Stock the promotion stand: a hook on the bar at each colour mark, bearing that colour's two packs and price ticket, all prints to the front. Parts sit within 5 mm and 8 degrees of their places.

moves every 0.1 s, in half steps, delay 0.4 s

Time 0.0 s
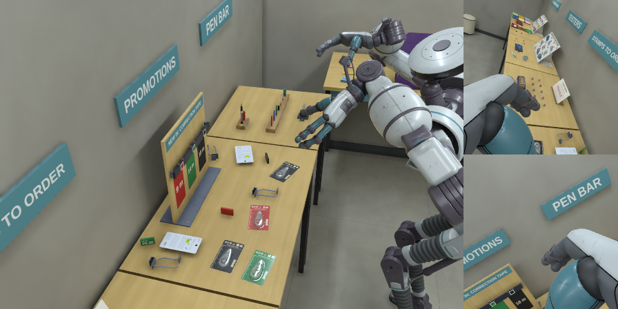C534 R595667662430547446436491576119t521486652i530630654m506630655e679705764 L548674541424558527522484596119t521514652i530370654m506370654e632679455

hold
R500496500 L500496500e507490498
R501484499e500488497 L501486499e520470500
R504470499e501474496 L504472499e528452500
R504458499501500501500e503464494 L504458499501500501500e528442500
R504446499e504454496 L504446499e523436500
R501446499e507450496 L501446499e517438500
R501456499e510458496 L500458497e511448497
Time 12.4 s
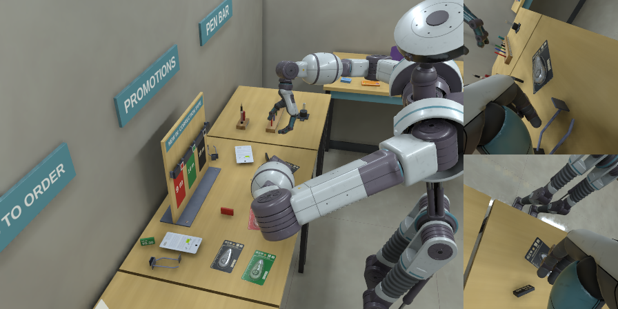C534 R540753681444582504560545434064t521516653i530600655m506600654e659705717 L519789607456588517468502405034t522480653i522405655m508446593e520701468

Lt501496500i501505500
Lt501496500i501505500
Lt501500500i500501500
Lt501496499i500503499m500500499
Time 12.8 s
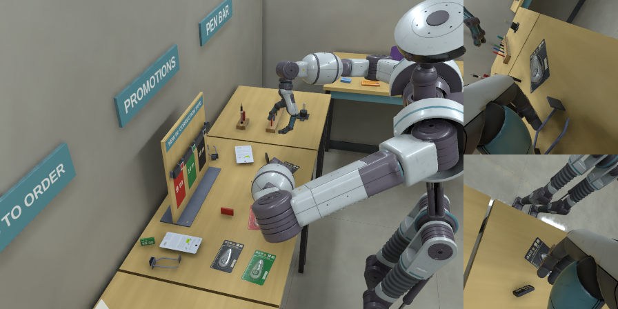C534 R540753681444582504560545434064t521516653i530600655m506600654e659705717 L519790607456588517468502405028t521476653i522411655m508446593e521702468

Lt501492499i501507499m500501496
hold
L500496500501500499500m500500496
L499474501503500497500t501492499i501507499m500500496e496478496
L494442503507500498500t501494499i500506499m500500496e494462486
L487412504518500495500m500500496e502460466
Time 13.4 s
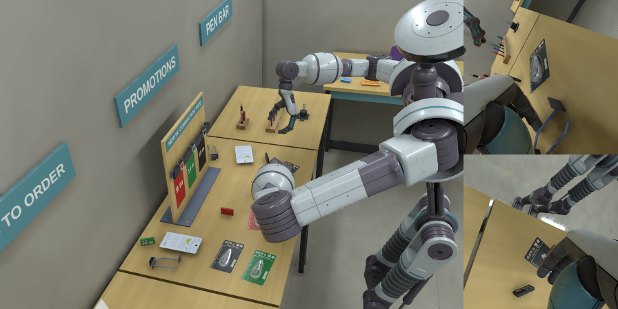C534 R540753681444582504560545434064t521516653i530600655m506600654e659705717 L519790607456588517468502405025t521475653i523414655m508446592e521702468

L483400506530500490500t500497499i500504499m500500497e512470447
L472388512544498487500m500499498e520486436
L461386518555498483500t500495499e527506437
L449394524560498481500i501505499e530532446
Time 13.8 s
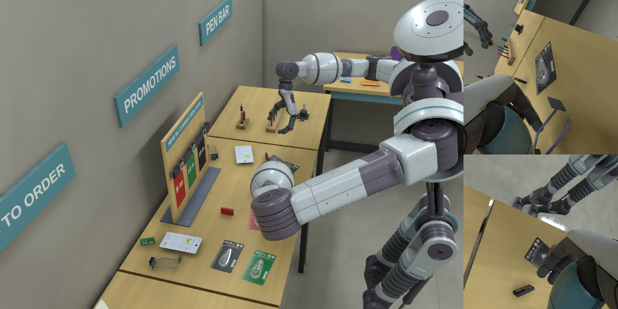C534 R540753681443582504560545434064t521516653i530600655m506600654e659705717 L519784608457588519468505405023t521474653i523414655m509446586e520698466

L440398531566500480500t501493499
L433408535569500480500i501506499m500500498
L427414538570498479500t501492499i501507499m500499497
L422426541572496480500
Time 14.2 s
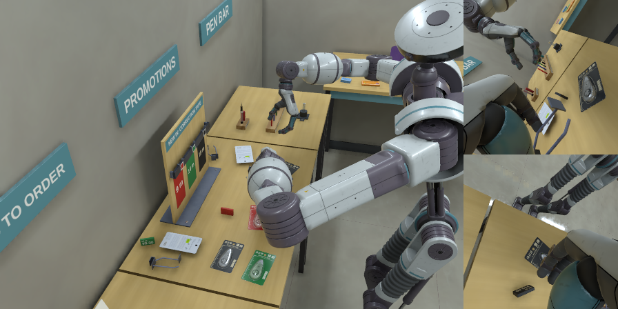C534 R541753681444582504560545434064t521516653i530600655m506600654e659705717 L514761611465583544470534411025t521475653i522414655m509445583e524695455

L416438544572496480500m500499498e514604563
L406452548572496480500e506594592
L400464551569496480500
L403486548558496483500
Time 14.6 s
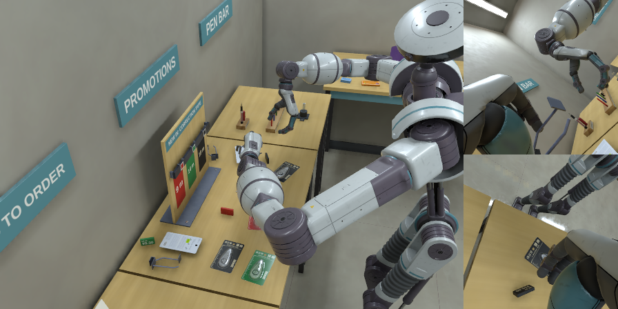C534 R541753681443582504560545434064t521516653i530600655m506600654e659705717 L501739619476558578479575437024t521475653i523415655m509445581e528706451

L410500541544496487500
L433506529527496492500
L458508518514496497500
L482508507
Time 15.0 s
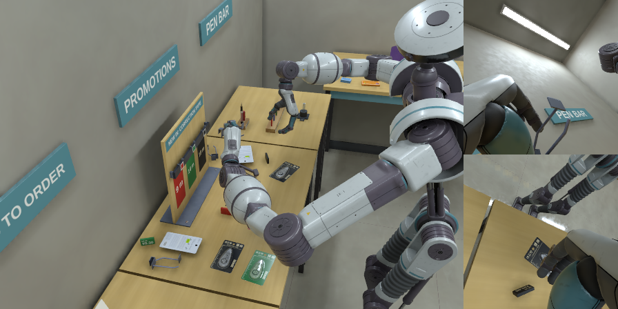C534 R540753681444582504560545434064t521516653i530600655m506600654e659705717 L483726629482518597493598481025t521474653i523415655m509444580e529724469

Lt500493500i500506499m500500499
Lt500494500i500505499m500501500
Lt500496500i500503500m500501502
Li500503499m500501504
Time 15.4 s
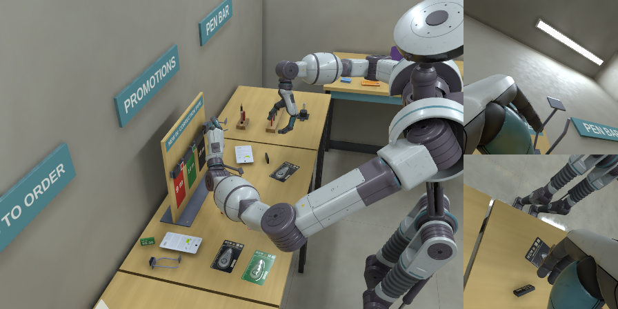C534 R540753681444582504560545434064t521516653i530600655m506600654e659705717 L468725636482498598499600502025t521474653i523415655m509444579e529731487

Lm500501504
L496500499m500500503
L490498499496502501500
L489500500
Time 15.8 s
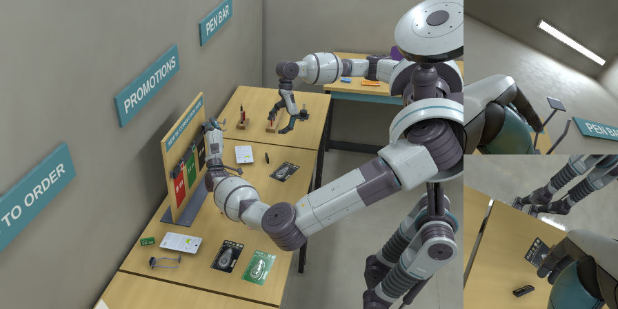C534 R540753681444582504560545434064t521516653i530600655m506600654e659705717 L468726636481497598499600503025t521475653i522414655m509445580e529732488

L493504502497502500500
L499514501
L499514499
L500516500e499500504
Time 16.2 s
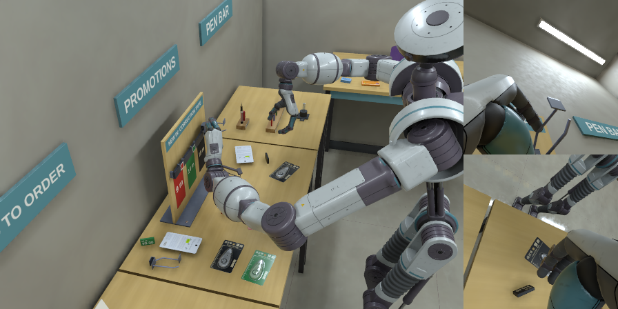C534 R541753681444582504560545434064t521516653i530600655m506600654e659705717 L467726636481498598499600502025t521475653i522414654m509445584e529731488

L500518500
L500516500
L500516500
L500512500
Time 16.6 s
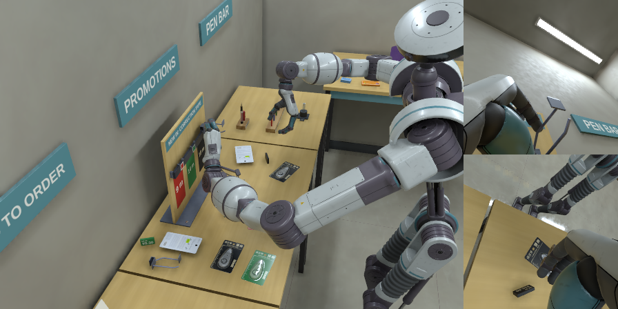C534 R541753681444582504560545434064t521516653i530600655m506600654e659705717 L466727636482499598499600500025t521475653i522414654m509445584e528731489

hold
hold
hold
Lt500498500i500502500
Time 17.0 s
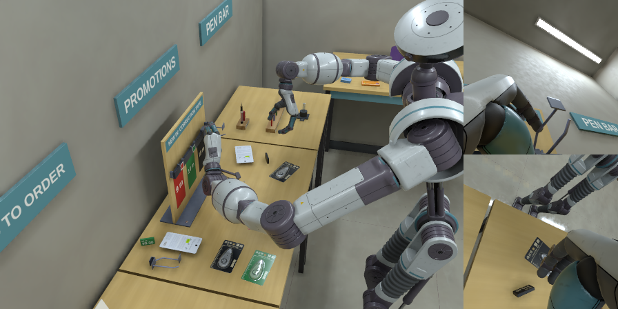C534 R540753681444582504560545434064t521516653i530600655m506600654e659705717 L466731636482499598499600500025t521475653i522414654m509445584e529731490

Lt501500500i500501500
Lt500501500i500499500
Lt500501500
Lt500501500i500499500
Lt500502500i500499500
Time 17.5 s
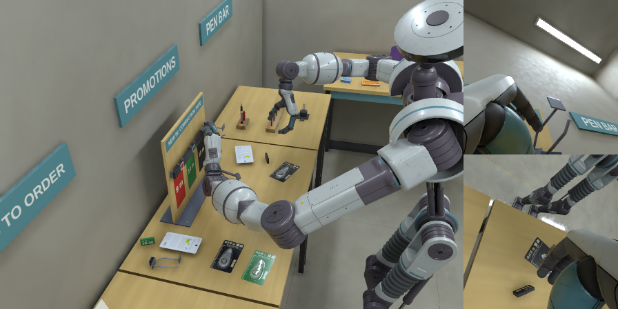C534 R541753681444582504560545434064t521516653i530600655m506600654e659705717 L466732636482499598499600500025t521475654i522413655m509445584e529731490

Lt500505500i499495500
Lt500503500i499495500m500501504
Lm500501506
Li500498500m500500506
Lt500499500m500500504
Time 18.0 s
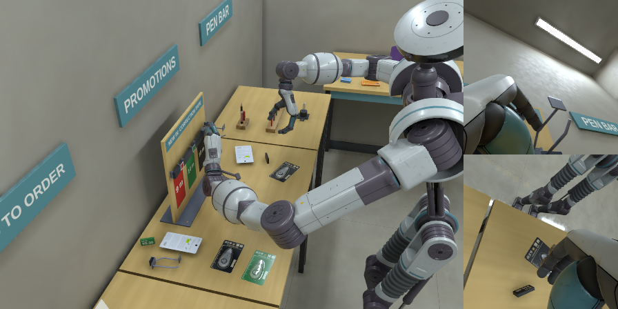C534 R540753681444582504560545434064t521516653i530600655m506600654e659705717 L466732636482499598499600500027t521476654i522412655m509445584e529731490

Lm500500503
Lm500500502
hold
hold
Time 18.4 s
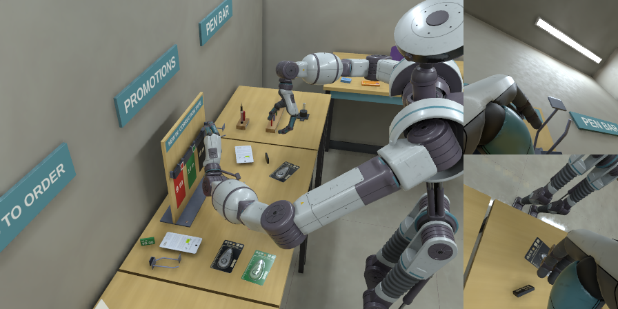C534 R540753681444582504560545434064t521516653i530600655m506600654e659705717 L466732636482499598499600500032t521479654i521406655m509446590e529731490

L505500480t500503500i500497500
L512500456t500507500i500494500
L524500432496504496500t500509500i500492500
L538498417489510492500
L539494402476514482500e503438367
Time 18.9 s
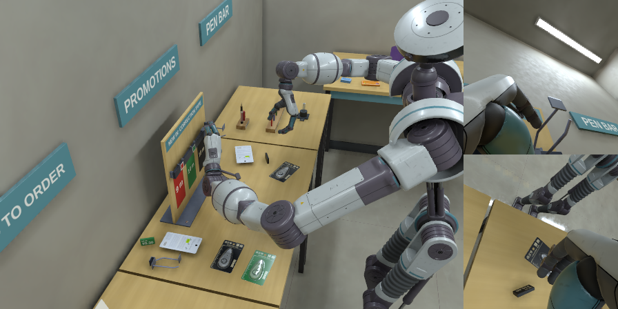C534 R540753681444582504560545434064t521516653i530600655m506600654e659705717 L466732636482499598499600500032t521478654i522406655m509446593e529731490

L536496393461516471500e503404353
L522494388453510463500e509384353
L508500388448502458500e513374368
L494504391447494454500e519374385
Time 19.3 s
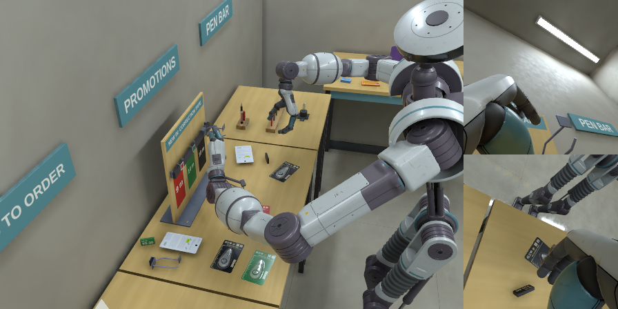C534 R540753681443582504560545434064t521516653i530600655m506600654e659705717 L472732621486506599503600494044t521487654i522398655m509446593e531730475

L483504397450486454500e525390405
L476506407461476457500e534430422
L475508420472470462500e539470437
L479508441485472472500
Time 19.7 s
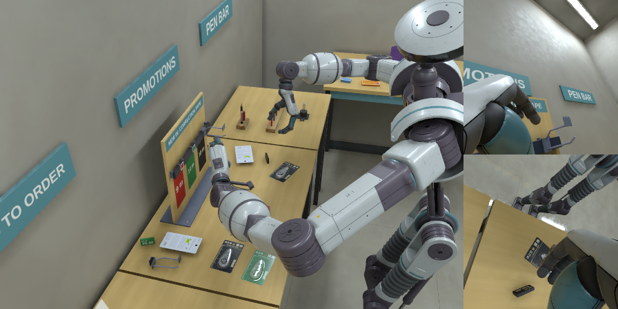C534 R541753681443582504560545434064t521516653i530600655m506600654e659705717 L476734598496541591529588461045t521487654i522397655m509446593e532709445

L484504459495476479500
L487508465498478482500
L484506465501478482500e546570481
L482508464507476481500e545566485
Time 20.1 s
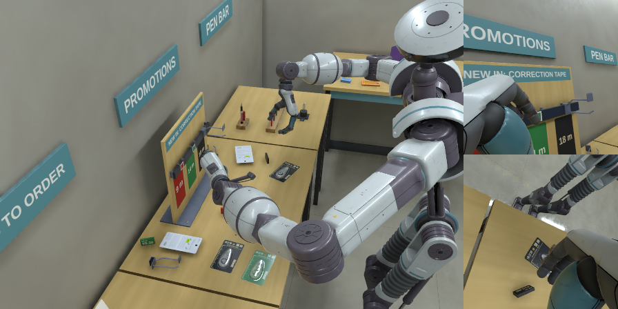C534 R541753681444582504560545434064t521516653i530600655m506600654e659705717 L471736579498563577560563451045t521487654i522397655m509446593e539694428

L481510459508474480500e545566488
L474516447507466473500e548570488
L463518434505460466500e549572492
L453522422502452460500e545562496
